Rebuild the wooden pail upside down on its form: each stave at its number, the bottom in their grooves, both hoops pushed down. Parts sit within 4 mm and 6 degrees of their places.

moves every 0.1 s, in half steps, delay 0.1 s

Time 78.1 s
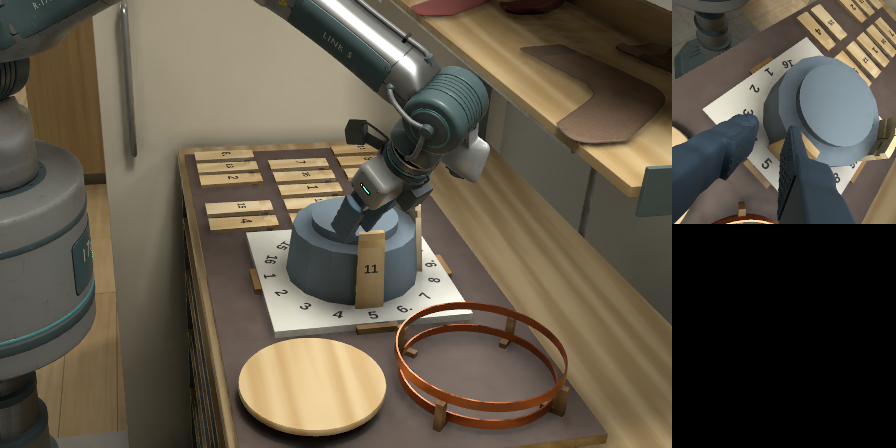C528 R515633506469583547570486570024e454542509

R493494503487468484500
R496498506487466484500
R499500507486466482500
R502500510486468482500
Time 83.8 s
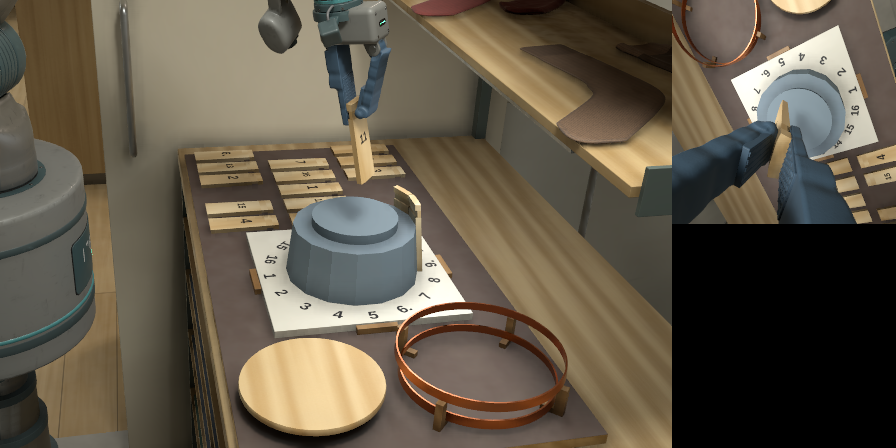C528 R512604529520598497412519544008e413501540

R488492553497462497500
R488500553497460497500
R492508553497460499500
R496512552497462499500
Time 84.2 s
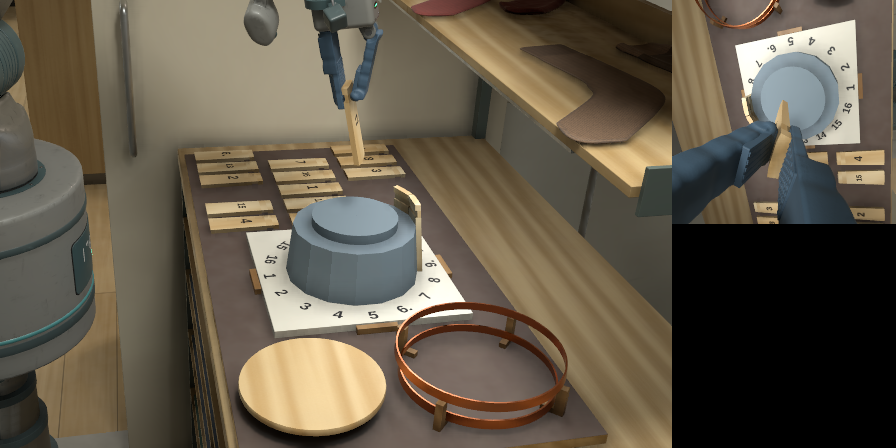C528 R510603540522598500404521518008e409500543

R499520550497462499500
R501528549497462499500
R506534545497462499500
R511540543496462502500
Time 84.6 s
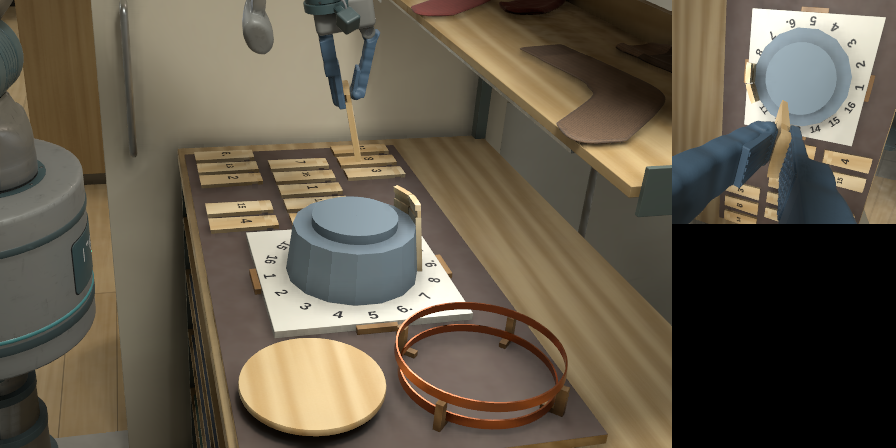C528 R510607550521598503403522491008e411500545

R516544539496462502500
R521548535496460502500
R525548529496460502500
R528550525496462502500
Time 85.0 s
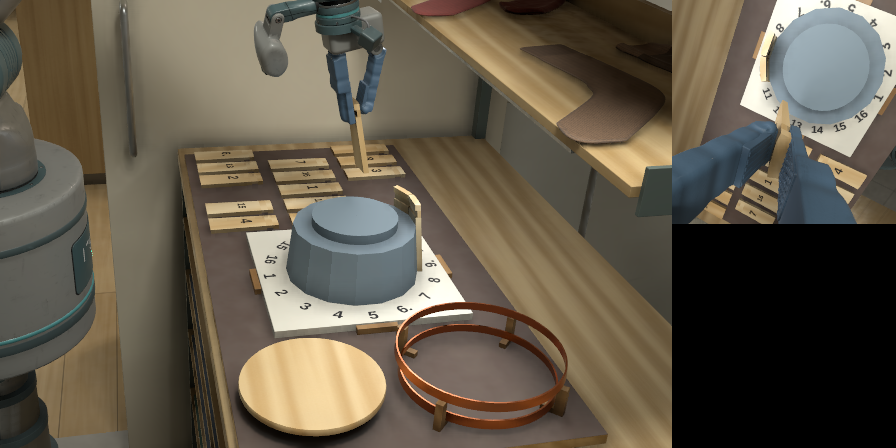C528 R514616558519598506409520464008e420504547

R534550518496462502500
R536552513496462502500
R536548504497462503500
R534546499498462505500
